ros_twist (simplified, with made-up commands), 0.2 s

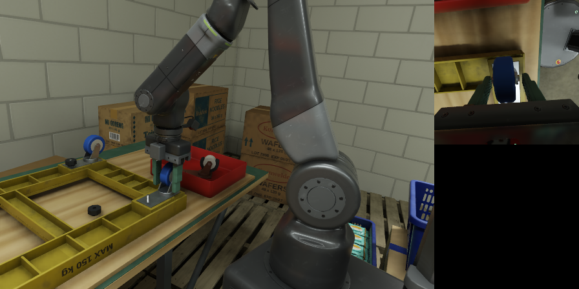R 421 83 88, 0 0 -100, -98 -20 0, 55. Base. Camera -125 479 413, 66 -69 -30, -70 -71 8

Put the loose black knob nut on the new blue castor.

twist: {linear: {x: 0.000, y: 0.003, z: 0.133}, angular: {x: 0.00, y: 0.01, z: 0.18}}
gripper: {position: 0.055}
cmd_vel: {linear: {x: 0.000, y: 0.000}, angular: {z: 0.00}}
